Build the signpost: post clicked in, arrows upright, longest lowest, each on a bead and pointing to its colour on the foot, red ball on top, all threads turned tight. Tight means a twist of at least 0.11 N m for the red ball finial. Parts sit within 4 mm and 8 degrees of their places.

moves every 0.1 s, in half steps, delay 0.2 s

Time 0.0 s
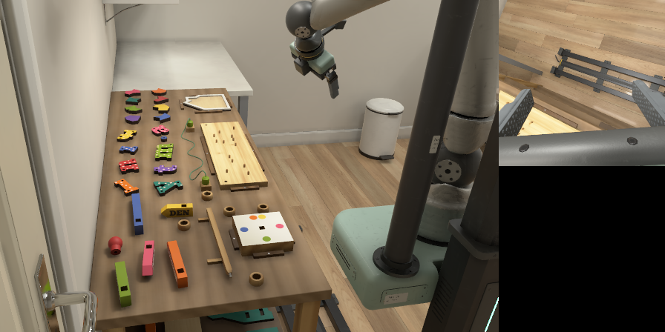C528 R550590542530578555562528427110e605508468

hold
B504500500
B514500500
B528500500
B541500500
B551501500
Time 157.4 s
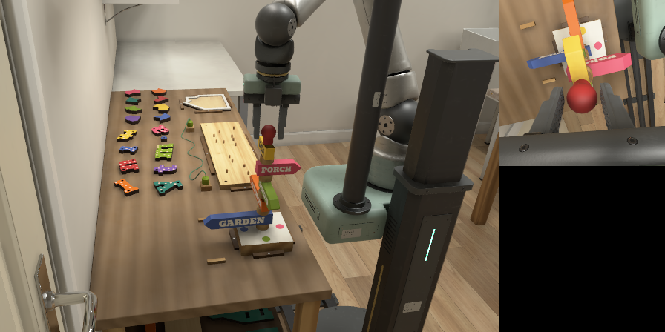C528 R516599474500600500597500525040e563521549

R500502500500398500500
R500502498500398500500
R500500500500396500500
R500500500500396500500e441562525
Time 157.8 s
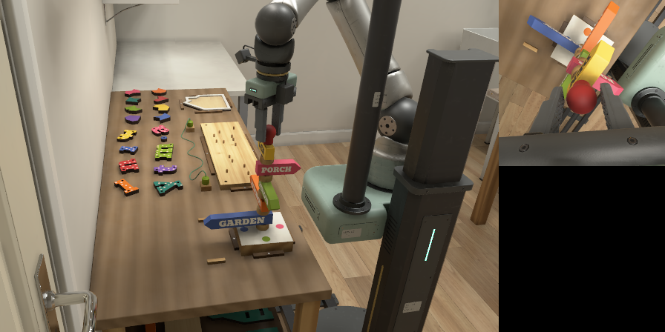C528 R516599474500600500550500587040e550533558

R502500500500396500500
R500500500500396500500
R500500500500398500500e448564507
R500502500500404500500
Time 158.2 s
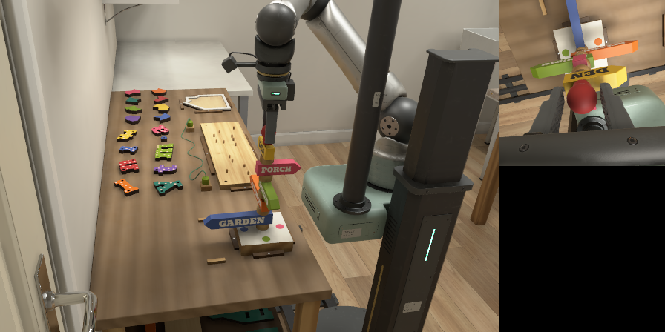C528 R516599474500600500472500596040e538546562

R500502500500440500500
R500500500
hold
R500500500500500498484
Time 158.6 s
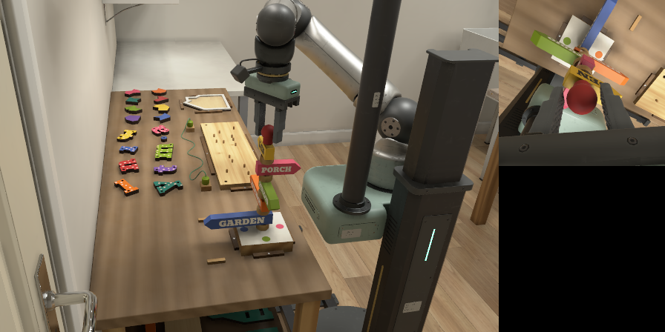C528 R516599474499600500425500566040e532555562

hold
hold
hold
R500500500500508500500
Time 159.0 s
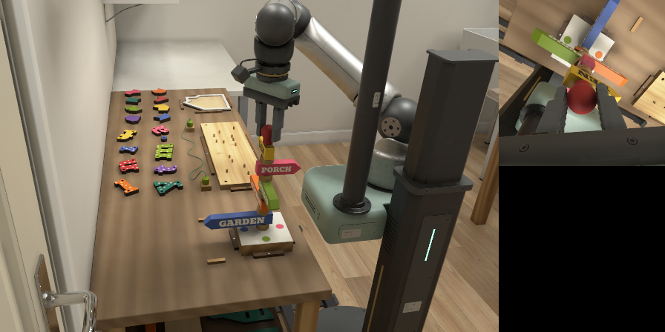C528 R516599474500600500425500566030e531555562

R500500500500544500490
R500500500500584500500e536452498
R500500500500602500500
R500500500500604500500
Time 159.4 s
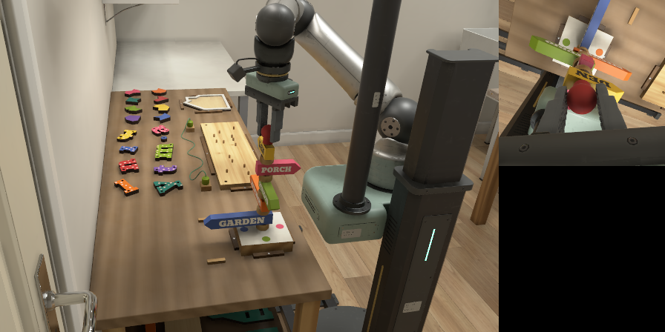C528 R516599474500600500451500587030e536549562

R500500500500604500500e553440485
R500500500500604500500
R500500500500604500500
R500500500502604500500e557444469
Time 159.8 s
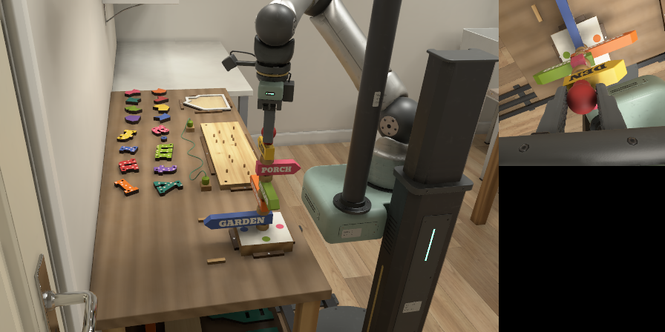C528 R516599474500600500528500596030e548535559

R500500500502602500500
R500500500500602500500
R500500500500604500500
R500500500500604500500
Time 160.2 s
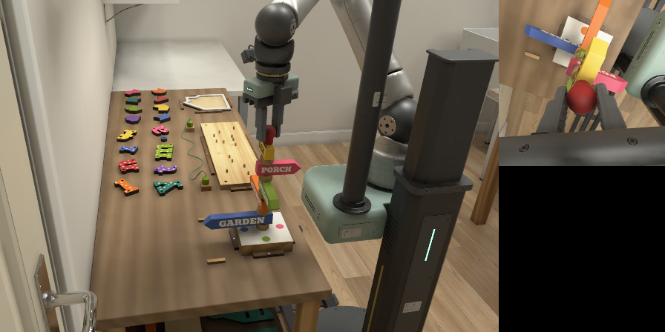C528 R516599474500600500588500547030e561523551

R500500500502604500500
R500500500500604500500
R500500500500602500500e555470437
R500500500500602500500
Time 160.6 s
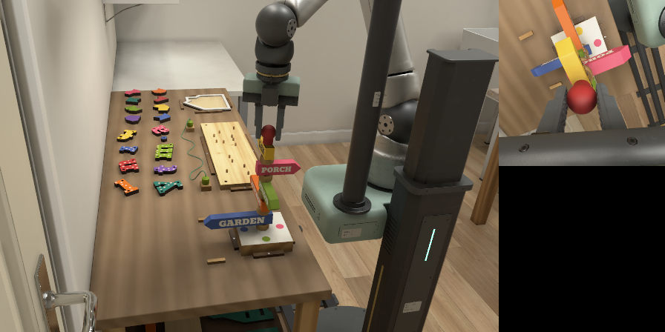C528 R516599474500600500595500469030e575513537

R500500500500604500500
R500498500500604500500
R500498500500602500500
R500498500500602500500
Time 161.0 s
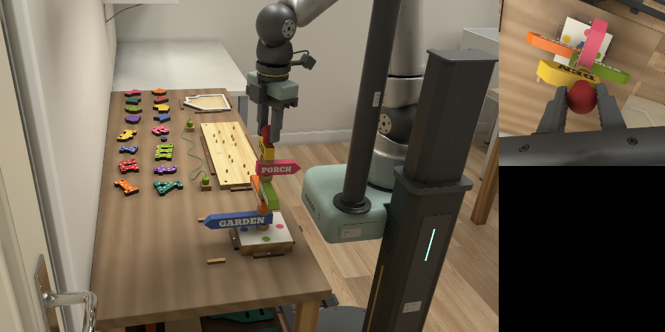C528 R516600474500600500544500410030e587509521

R500498500500604500500
R500500500500604500500
R500500500500602500500
R500500500500604500500
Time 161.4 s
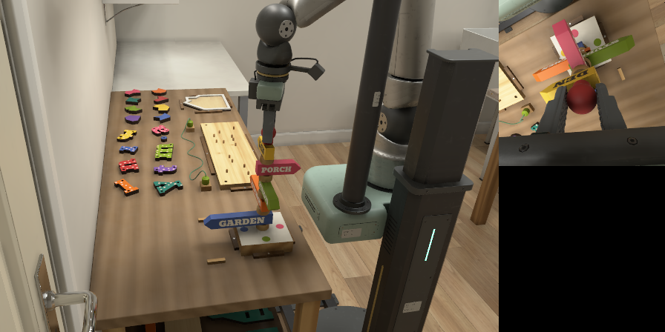C528 R516600474500600500467500406030e590508515

R500500500500606500500
R500500500500606500500
R500500500500606500500
R500500500500600500500
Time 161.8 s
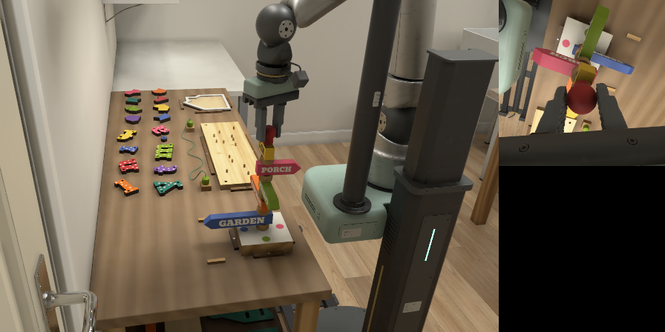C528 R516600474500600500410500457031e590508514

R500500500500564500500
hold
hold
hold
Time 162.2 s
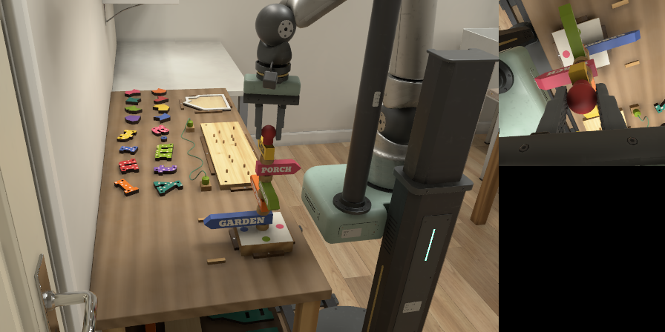C528 R516600474500600500400500502030e590508514

R500500500500502500520
hold
hold
hold
R500486500500500500520
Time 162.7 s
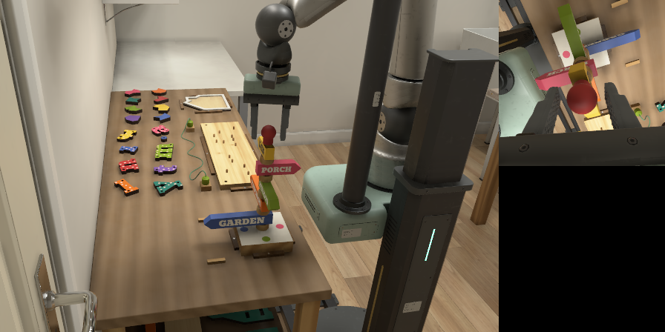C528 R516600474500600501400500503050e590508514

R500462504e494502546
R499438516494500500500e490506585
R496422532482500499500e490514619
R495422552474500497500
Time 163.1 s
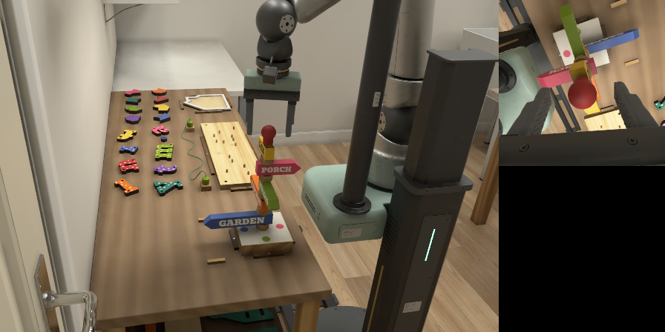C528 R516594475500600500400500503070e589509525

R495434570470500497500
R496452576470500497500
R496470574472500497500
R495482560478500497500
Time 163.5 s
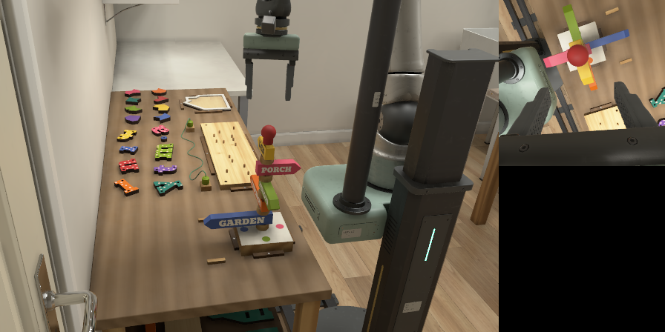C528 R515578487501598480400502503070e590516553

R496490548488500499500
R497496530496500500500e503514528
R499500514e499508514
Re498502502
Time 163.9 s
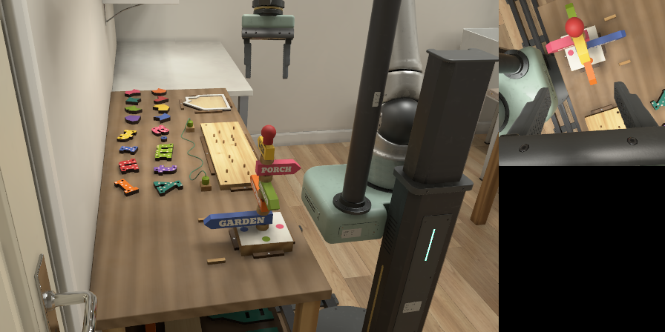C528 R514574500502594466400503503070e592521564

R500500498
hold
hold
hold
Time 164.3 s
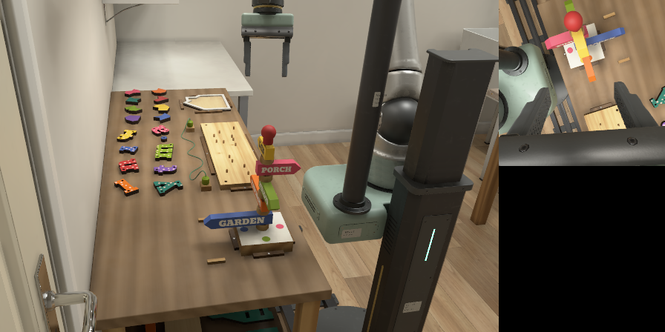C528 R514574501502594466400503502070e592522565

hold
hold
hold
hold
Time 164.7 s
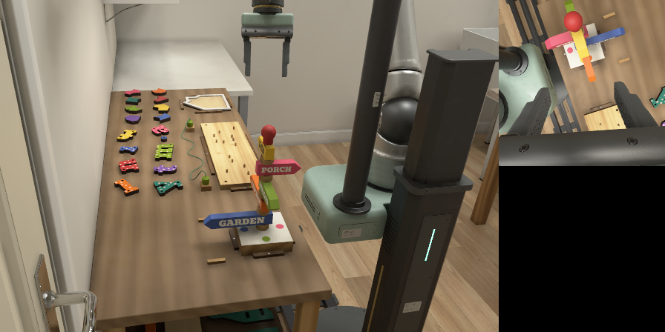C528 R514574501502594466400503502070e592522565

hold
hold
hold
hold
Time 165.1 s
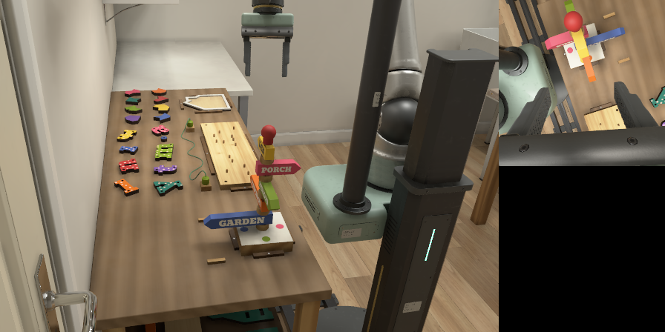C528 R514574501502594466400503502070e592522565

done
